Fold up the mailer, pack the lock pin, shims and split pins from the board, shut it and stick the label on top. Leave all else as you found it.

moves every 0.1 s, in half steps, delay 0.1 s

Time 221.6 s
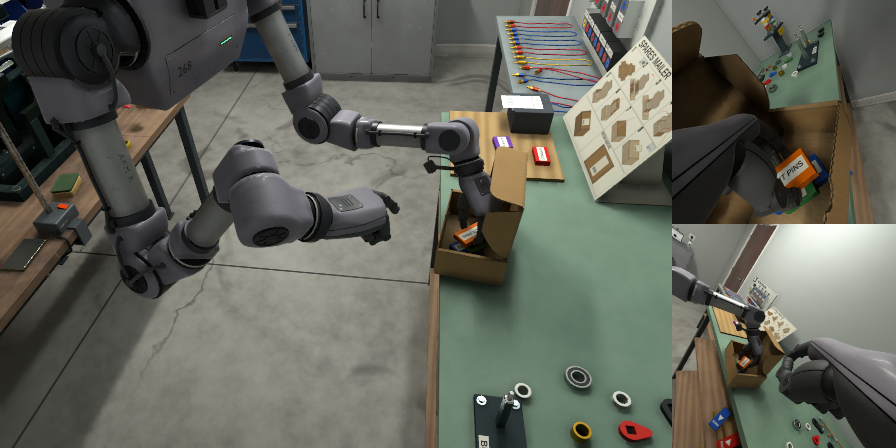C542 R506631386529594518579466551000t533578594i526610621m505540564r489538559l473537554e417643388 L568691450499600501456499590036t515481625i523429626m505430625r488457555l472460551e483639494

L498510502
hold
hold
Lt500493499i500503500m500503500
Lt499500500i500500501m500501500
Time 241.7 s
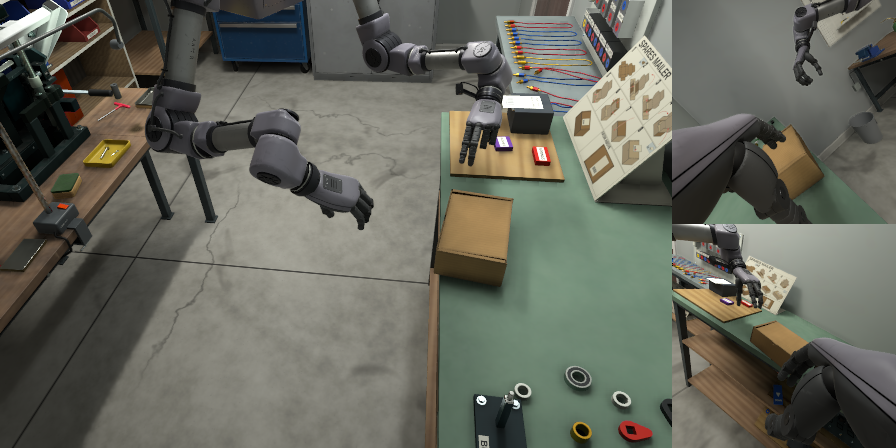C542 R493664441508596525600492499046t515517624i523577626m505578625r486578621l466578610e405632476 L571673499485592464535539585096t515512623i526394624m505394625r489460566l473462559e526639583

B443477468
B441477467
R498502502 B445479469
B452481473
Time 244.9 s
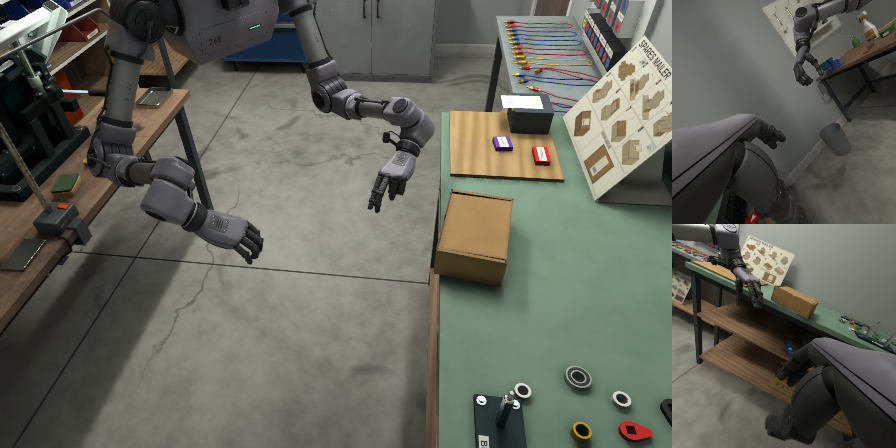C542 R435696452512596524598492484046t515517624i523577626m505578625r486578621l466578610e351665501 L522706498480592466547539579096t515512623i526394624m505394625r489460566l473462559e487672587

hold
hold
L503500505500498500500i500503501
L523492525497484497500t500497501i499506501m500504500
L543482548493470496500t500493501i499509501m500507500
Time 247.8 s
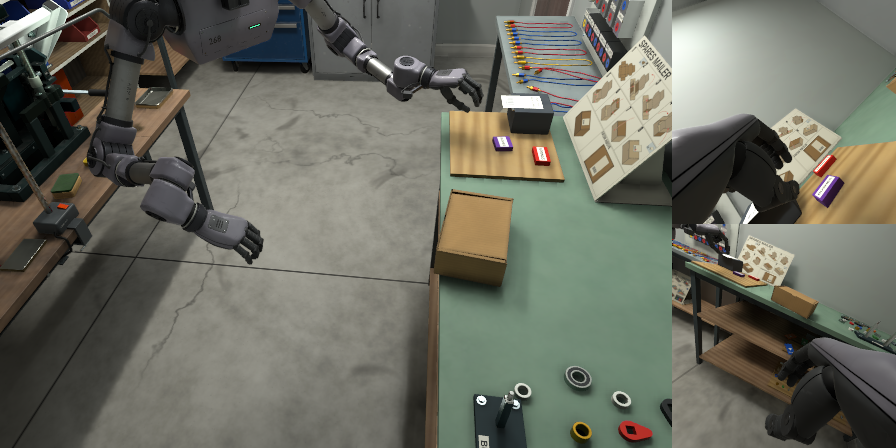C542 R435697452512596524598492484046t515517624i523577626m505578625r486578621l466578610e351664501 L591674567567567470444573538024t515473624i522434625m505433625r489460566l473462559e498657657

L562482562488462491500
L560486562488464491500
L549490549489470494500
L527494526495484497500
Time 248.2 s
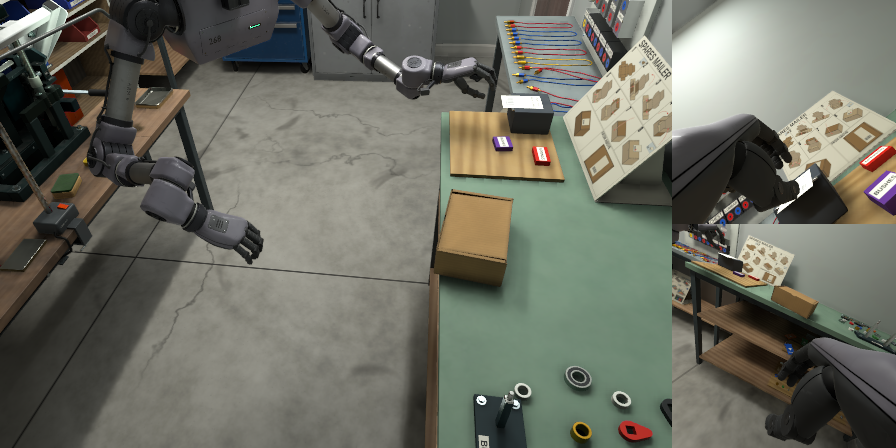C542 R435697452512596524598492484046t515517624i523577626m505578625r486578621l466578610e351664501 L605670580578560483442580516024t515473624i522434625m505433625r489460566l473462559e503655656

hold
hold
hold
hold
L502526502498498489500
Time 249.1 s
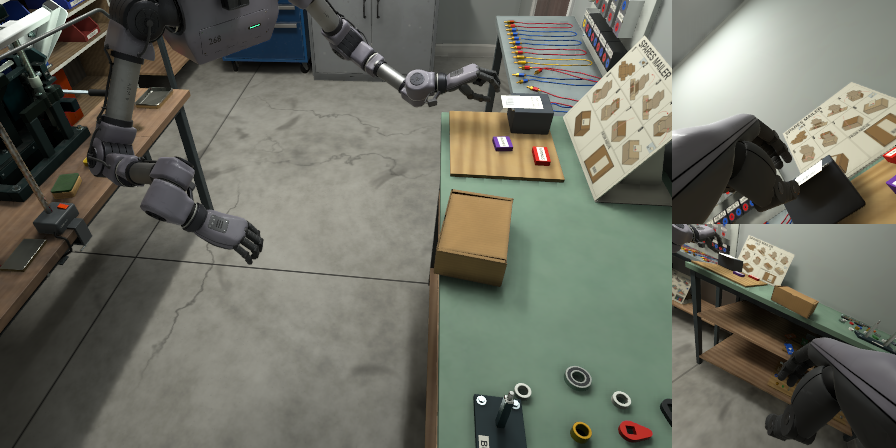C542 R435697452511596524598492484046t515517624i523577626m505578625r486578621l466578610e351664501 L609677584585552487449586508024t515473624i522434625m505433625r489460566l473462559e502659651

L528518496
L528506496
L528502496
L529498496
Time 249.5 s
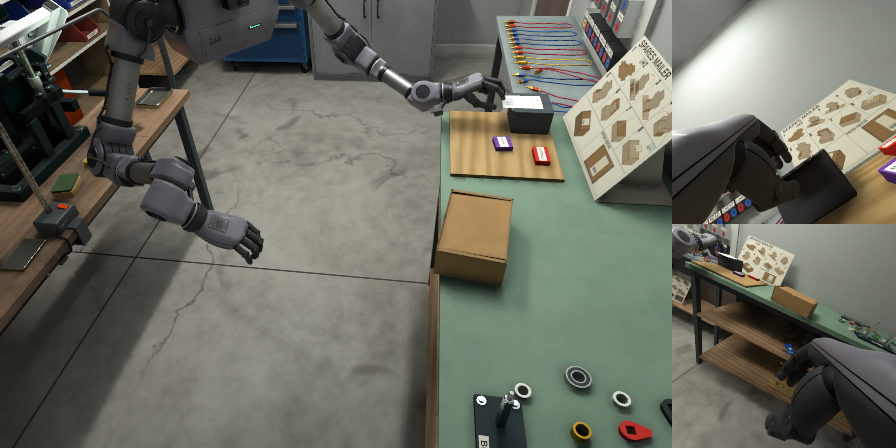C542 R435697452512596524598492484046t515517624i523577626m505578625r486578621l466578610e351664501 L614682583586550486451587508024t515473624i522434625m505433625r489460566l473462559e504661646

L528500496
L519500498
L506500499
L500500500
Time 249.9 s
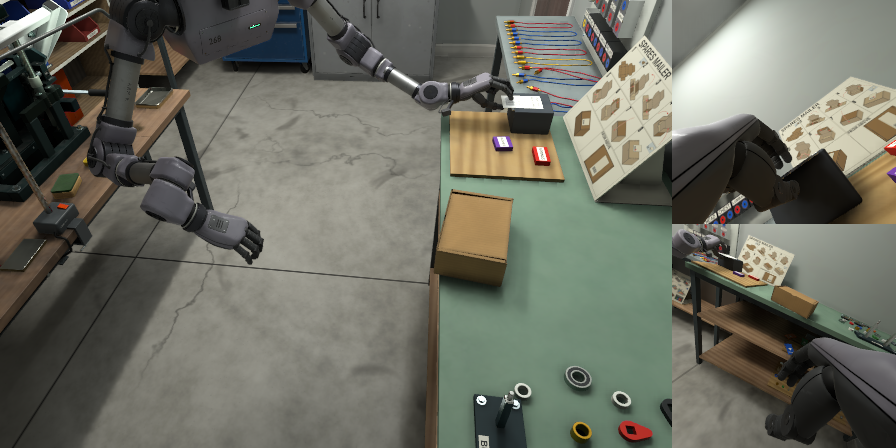C542 R435697452512596524598492484046t515517624i523577626m505578625r486578621l466578610e351664501 L620682583586550486451587508024t515473624i522434625m505433625r489460566l473462559e508660642

hold
Lt500499500i500501500m500501500
L498498500t500495500i500504500m500505500
L498496500
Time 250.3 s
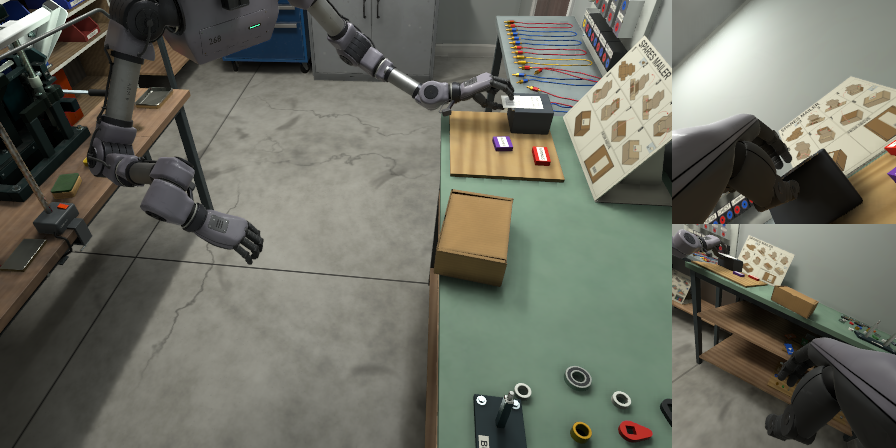C542 R435697452512596524598492484046t515517624i523577626m505578625r486578621l466578610e351664501 L620682582586550486451587508023t515472624i522434625m505434625r489460566l473462559e508660642

L498494502t500496500i500504500m500505500
L498494502t500496500i500504500m500505500
L496494501t500496500i500504500m500505500
L496494499t500496500i500505500m500505500
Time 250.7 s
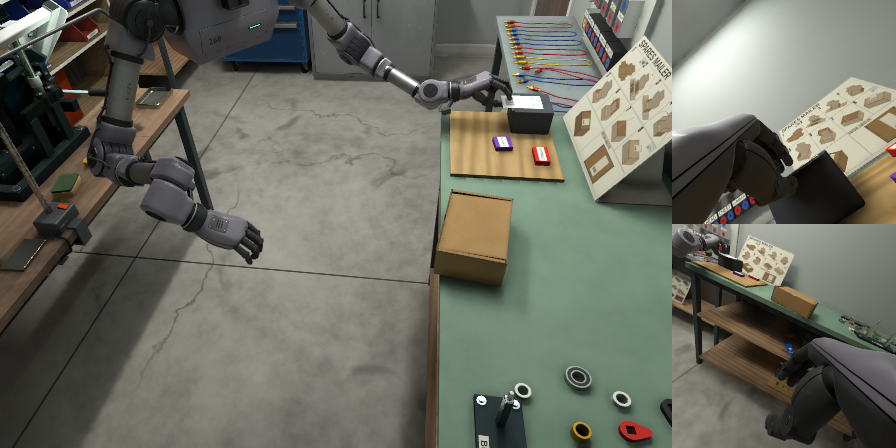C542 R435697452512596524598492484046t515517624i523577626m505578625r486578621l466578610e351664501 L619681583586550486451587508011t515466624i522440625m505441625r489460566l473462559e507660643

L498494500t500496500i500505500m500505500
L498494500t499496500i500505500m500505500
L498494502t499496500i500505500m500505500
L496496501t500495500i500505500
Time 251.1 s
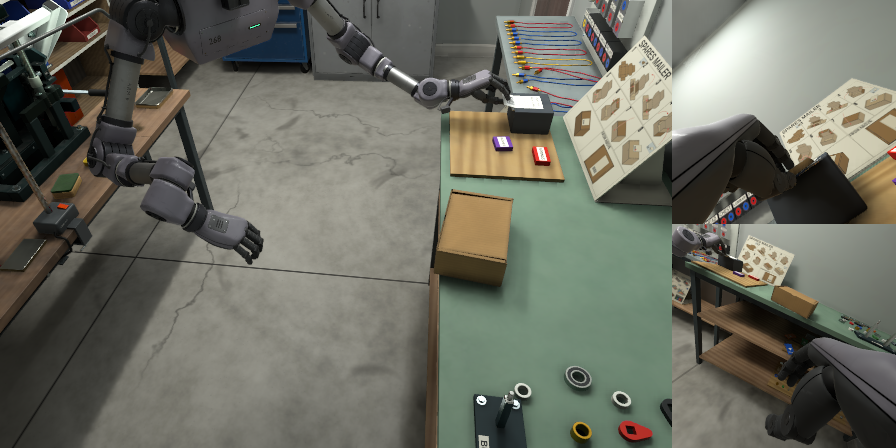C542 R435697452512596524598492484046t515517624i523577626m505578625r486578621l466578610e351664501 L619680582586550486451587508001t515462625i521445625m505447626r489460566l473462559e507660644

L498498502t500498499i500501499m500502499
L498498502t500495498i500501499m500503498r500500498l500500499
Lr500500497l500500498
L498498500t500494498i500503499m500505498r500500497l500500497
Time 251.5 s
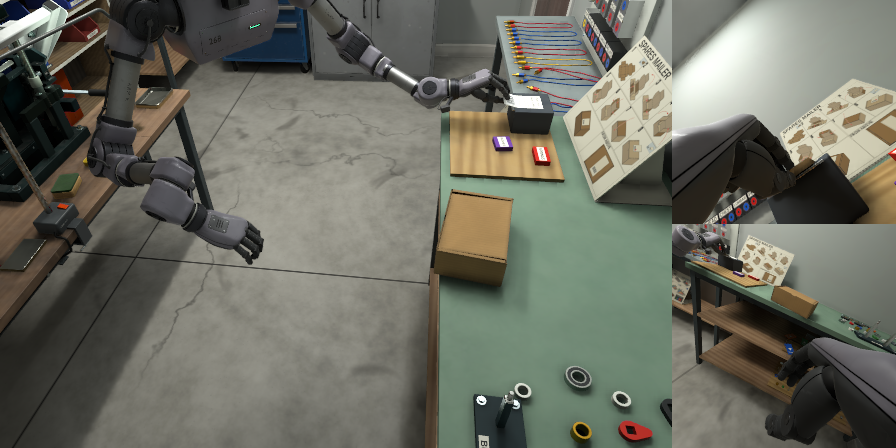C542 R435697452512596524598492484046t515517624i523577626m505578625r486578621l466578610e351664501 L618679583586550486451587508000t515461625i521447625m505447626r489460565l473462559e507660644

L500490500r500499498
L500480500i500504499m500504499r500499498l500499498
L500476500
L500474500
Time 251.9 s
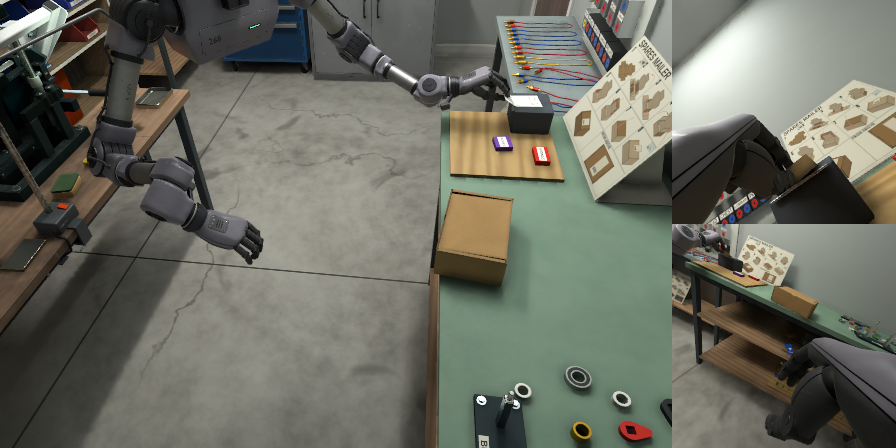C542 R435697452512596524598492484046t515517624i523577626m505578625r486578621l466578610e351664501 L618677583586550486451587508000t515460624i521447625m505449626r489459561l473462556e507659645

L496466501
L492456500
L489448502
L489444502
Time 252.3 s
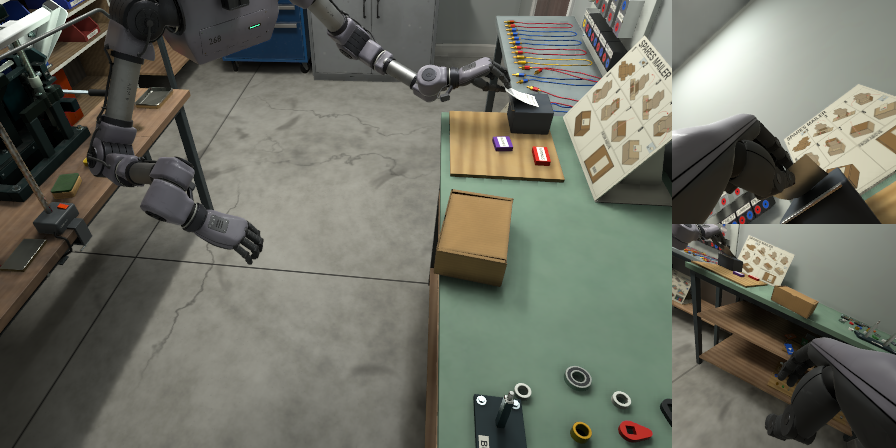C542 R435697452512596524598492484046t515517624i523577626m505578625r486578621l466578610e351664501 L617668583586550486451587508000t515460624i521448625m505449626r489459561l473461555e508656649

L487440503
L487446503
L492466500
hold
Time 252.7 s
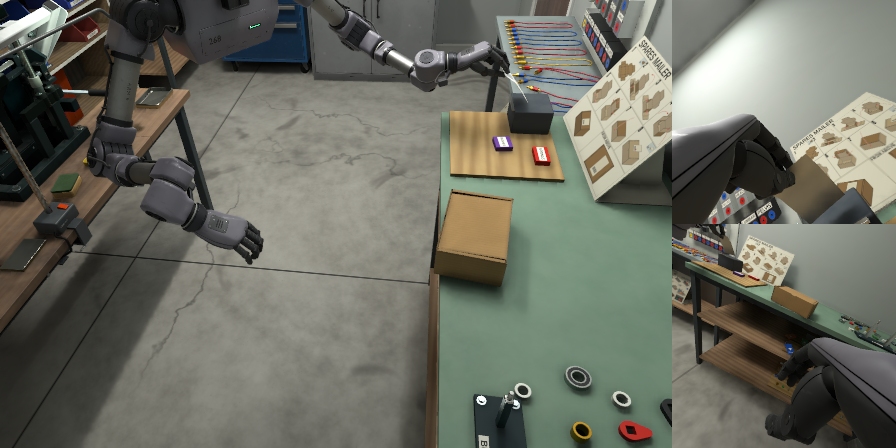C542 R435697452512596524598492484046t515517624i523577626m505578625r486578621l466578610e351664501 L615658583585550486451587509000t515460624i521448625m505449626r489459561l473461555e509652654

hold
L500500500
B501500500
B505496498
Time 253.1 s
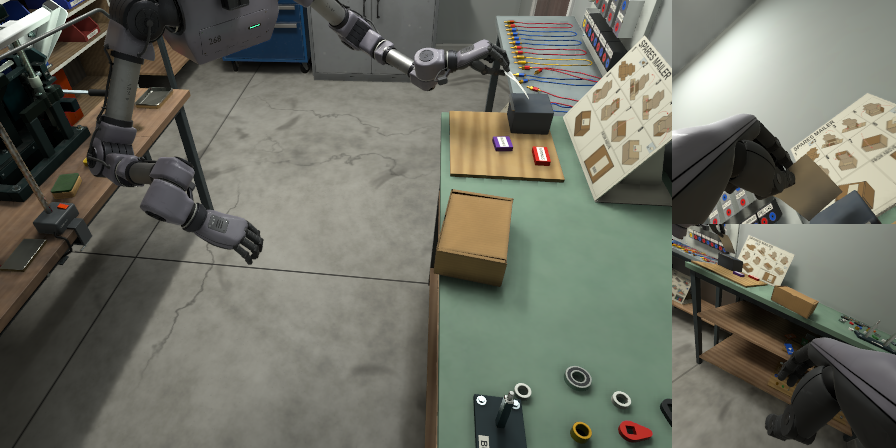C542 R435697452512596524598492484046t515517624i523577626m505578625r486578621l466578610e351664501 L614657583586550486451587508000t515460624i521448625m505449626r489459561l473461555e509652654

B513488493
B523478488
B532469483
B539461479
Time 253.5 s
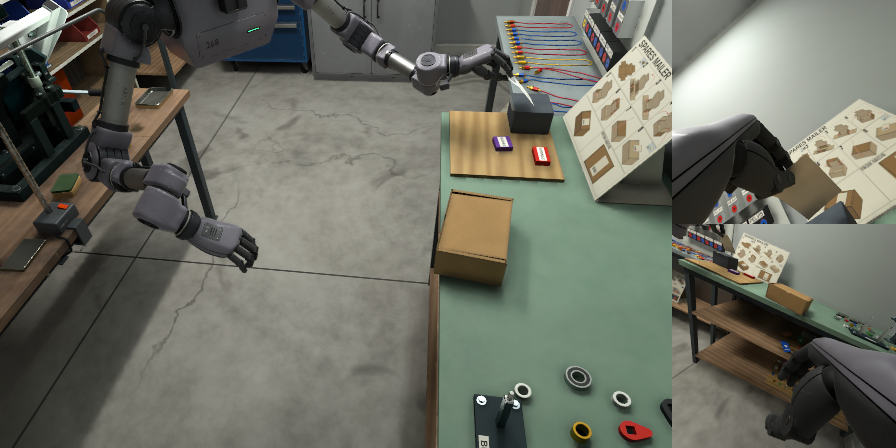C542 R432697444512596524598492481046t515517624i523577626m505578625r486578621l466578610e350664496 L614657571585550484451587510000t515460624i521448625m505449626r489459561l473461555e511652647

B544456476
B546454475
B548453474
B546454475
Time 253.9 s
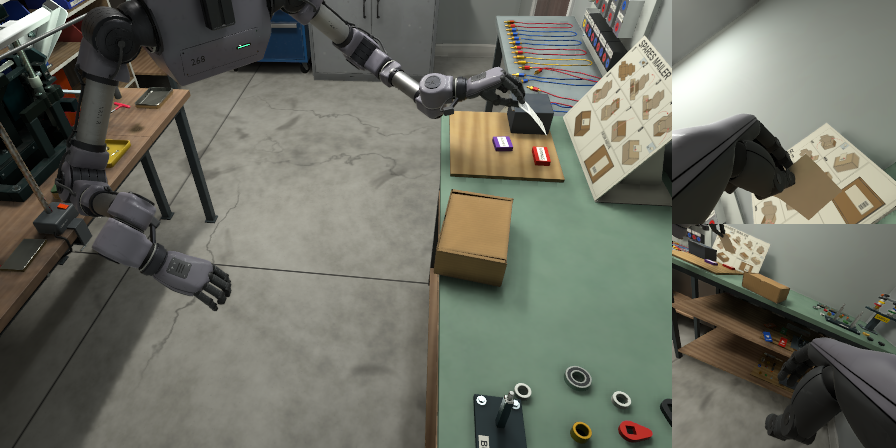C542 R421697417514596523596492475046t515517624i523577626m505578625r486578621l466578610e342664476 L611657531584550478452587513000t515460624i521448625m505449626r489459561l473461555e513652616

B543458477
B537463480
B531469483
B523477487
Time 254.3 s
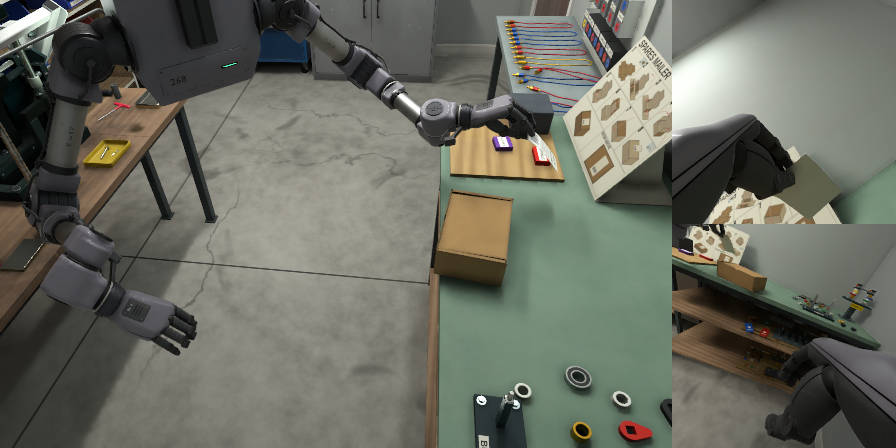C542 R408697393515596522595492469046t515517624i523577626m505578625r486578621l466578610e334664456 L606657494582550473453587516000t515460624i521448625m505449626r489459561l473461555e513652584

B513488493
L503498507500500500500t501494499
L503498507
hold
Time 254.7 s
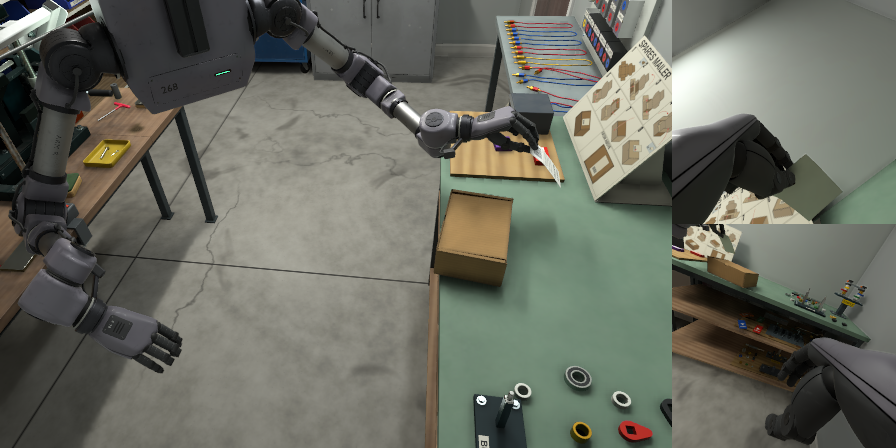C542 R405697386516596521594492467046t515517624i523577626m505578625r486578621l466578610e330664449 L604657484582550472453587516000t515460625i521447625m505449626r489459561l473461555e513652572

hold
hold
hold
hold
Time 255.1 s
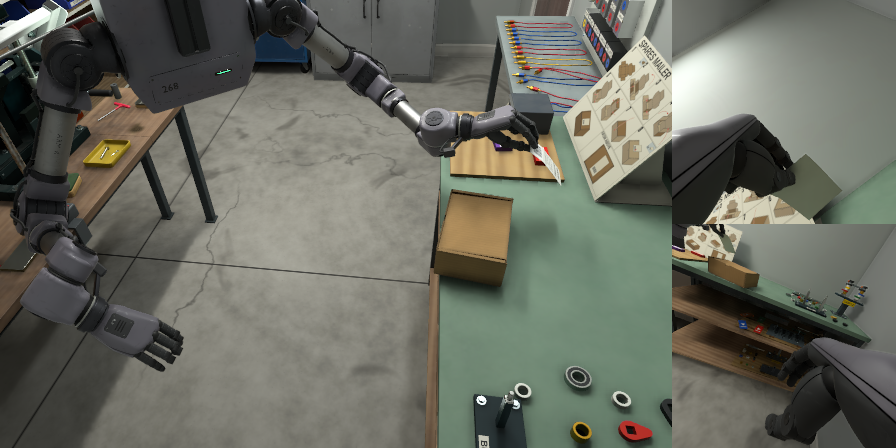C542 R405697387516596521594492467046t515517624i523577626m505578625r486578621l466578610e330664449 L604657485582550471453587516000t515460625i521447625m505449626r489459561l473461555e513652573

L473502474500500502500
L448504448501500504500
L430504434
L434504437501500504500
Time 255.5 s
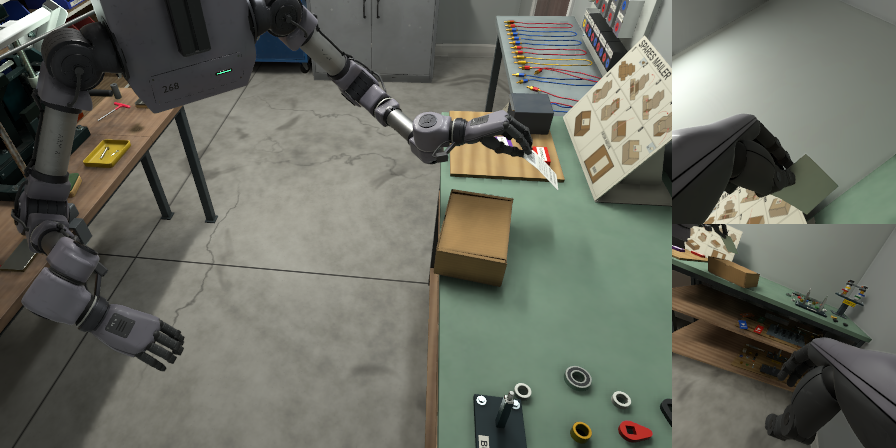C542 R405697386515596521594492467046t515517624i523577626m505578625r486578621l466578610e330664449 L597658478581551472452586517000t515460625i521447625m505449626r489459561l473461555e509658568

L436504437501500504500
L436504437501500504500
L434504437501500504500
L432504436501500504500
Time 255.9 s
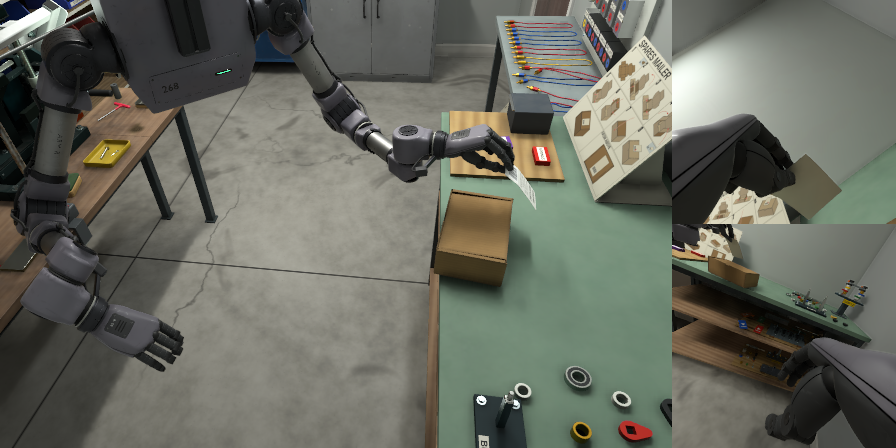C542 R405697387515596521594492467046t515517624i523577626m505578625r486578621l466578610e330664449 L584658465580554473449584517000t515460625i521447625m505449626r489459561l473461555e496669554

L436504437501500504500
L436504437501500504500
L443508443501500504500
L451514453
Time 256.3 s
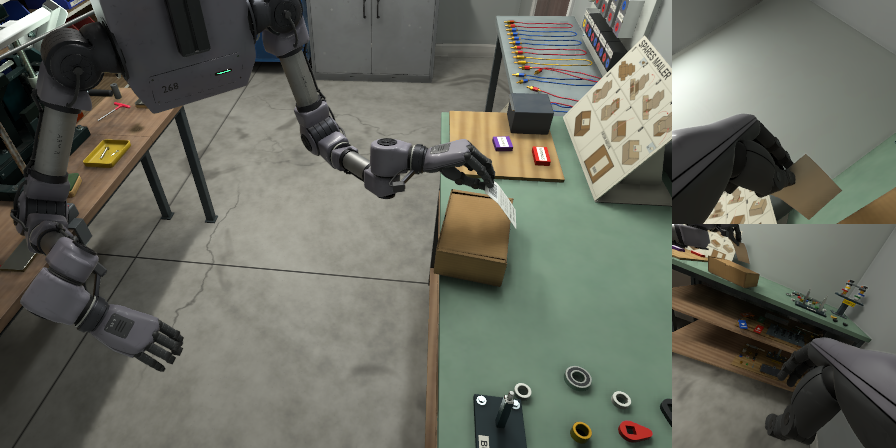C542 R405697386515596521594492467046t515517624i523577626m505578625r486578621l466578610e330664449 L570659452578556474447583518000t515460625i521447625m505449626r489459561l473461555e481676537

L471526473
L485536493
L489538506
L484536509
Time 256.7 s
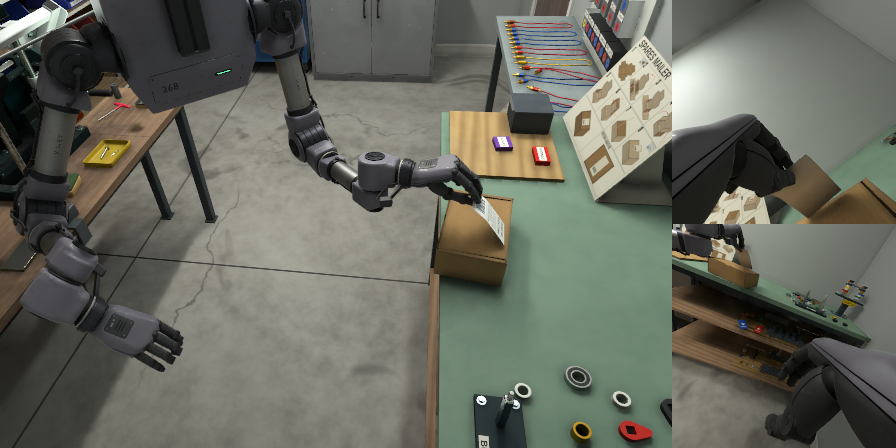C542 R405697386516596521594492467046t515517624i523577626m505578625r486578621l466578610e330664449 L564665447578557474446582518000t515460625i521447625m505449626r489459561l473461555e473677531

L480536508
L480536506
L482536506
L484536507
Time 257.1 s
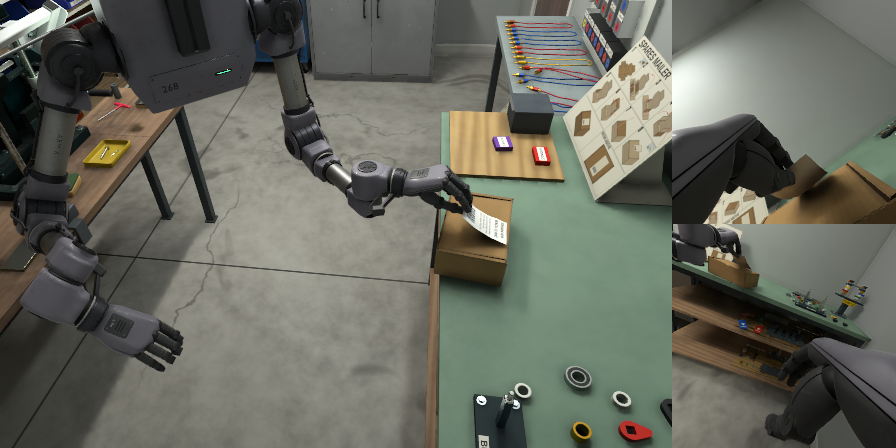C542 R405697386515596521594492467046t515517624i523577626m505578625r486578621l466578610e330664449 L560672449578557474446582518000t515460625i521447625m505449626r489459561l473461555e470678535

L485538505
L487536503
L491524502
L498508502
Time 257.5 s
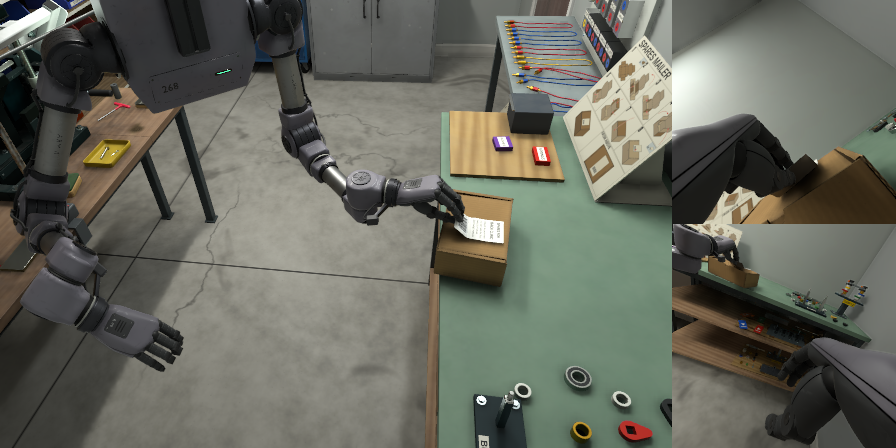C542 R405697386515596521594492467046t515517624i523577626m505578625r486578621l466578610e330664449 L557680450578557474446582518000t515460625i521447625m505449626r489459561l473461555e467678537

hold
hold
L504496499506500511500t501497499i500502499m500501499
L509494498510500522500t500499500i500501500m500501500
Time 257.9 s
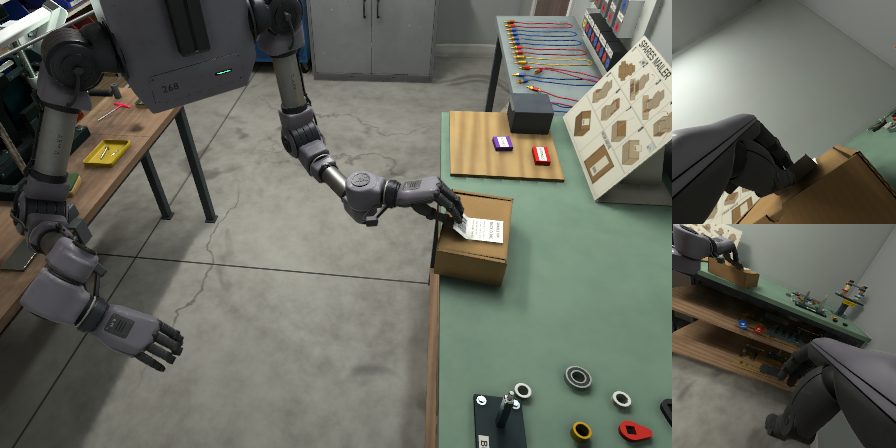C542 R405697387516596521594492467046t515517624i523577626m505578625r486578621l466578610e330664449 L557680450576559474444580519000t515460625i521447625m505449626r489459561l473461555e467678537

L509490496510500529500t500501500i500499500m500499500
L509492496510498531500t500501500i500499500
L509494496510498529500t500501500i500498500m500498500
L511496496510500529500t500502500
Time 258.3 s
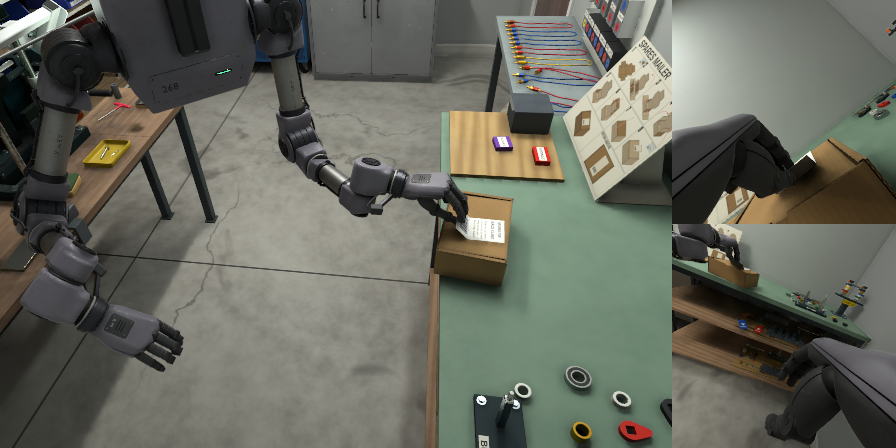C542 R405697386516596521594492467046t515517624i523577626m505578625r486578621l466578610e330664449 L559679449564574478430568523000t515461625i521446625m505448626r489459561l473461555e466678532

L513496497510500529500t500506500i500495500m500495500
L513496495510500529500t500510499i501492500m500491499r500501502l500501502
L513496495511500527500t500513499i501490500m500489499r500501504l500501503
L515496495510500529500t500515499i501490500m500489500l500501503
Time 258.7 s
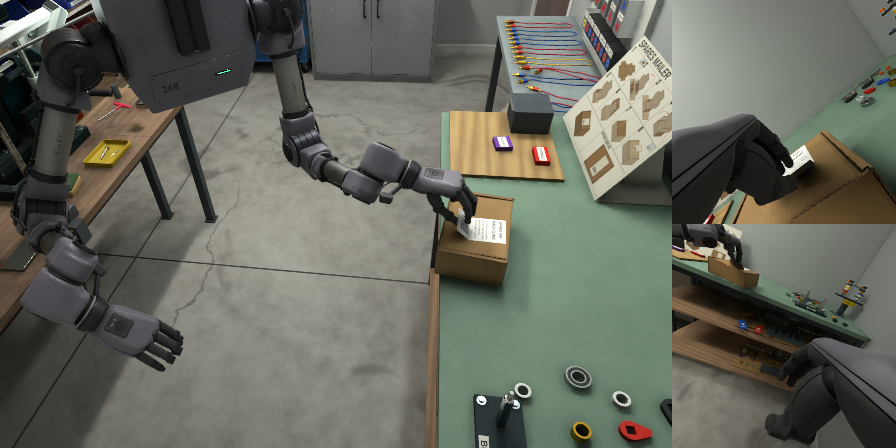C542 R405697386516596521594492467046t515517624i523577626m505578625r486578621l466578610e330664449 L561679448548586484418551527013t515468624i522440625m505440625r489460562l473462556e469677524

L515494495510500529500t500516498i501490500m500489500r500500503l500500502
L515492495510500529500t500516498i501489500m500490500
L516494493510500529500t500516498i501489500m500489500l500500501
L516494493510498529500t500516499i501489500m500489500
